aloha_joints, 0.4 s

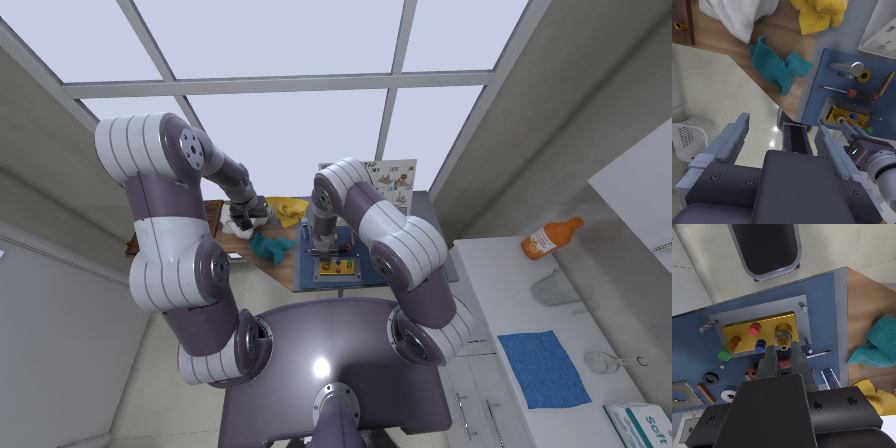R joints -32 44 30 95 -1 10 -142, 365 4 122, 1 0 -100, 9 100 0, 21. L joints 4 29 7 112 0 31 -5, 430 217 289, -1 0 -100, 0 -100 0, 94. Torso joints 928. Base. Camera 12 -4 920, 53 -5 -84, -9 -100 0
[0.074, 0.513, 0.122, 1.962, 0.006, 0.548, -0.079, 1.00, -0.567, 0.766, 0.529, 1.662, -0.013, 0.173, -2.472, 0.23, 0.928, 0.000, 0.000, 0.000]

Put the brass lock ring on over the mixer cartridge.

[0.074, 0.514, 0.122, 1.960, 0.005, 0.549, -0.079, 1.00, -0.443, 0.916, 0.434, 1.454, -0.005, 0.328, -2.391, 0.67, 0.928, 0.000, 0.000, 0.000]
